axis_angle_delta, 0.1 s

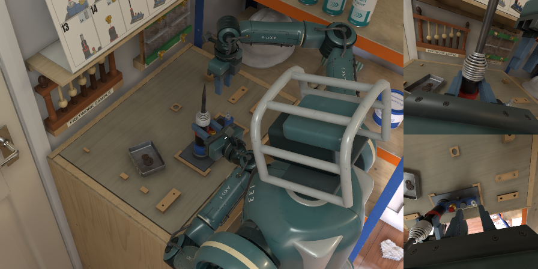R 454 -310 1074, -1 0 -100, 2 -100 0, 36. L 433 -177 1033, 98 -18 -8, -18 -98 0, 35. Base. Camera -122 599 2101, 38 -53 -76, -79 -61 4

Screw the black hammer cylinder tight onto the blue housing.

right position: 0.0 0.1 0.0
left position: 0.1 -0.2 0.0; rotation: 0.00 0.00 -1.00 14.5; gripper: 2.6
base: 0.0 0.0 0.0
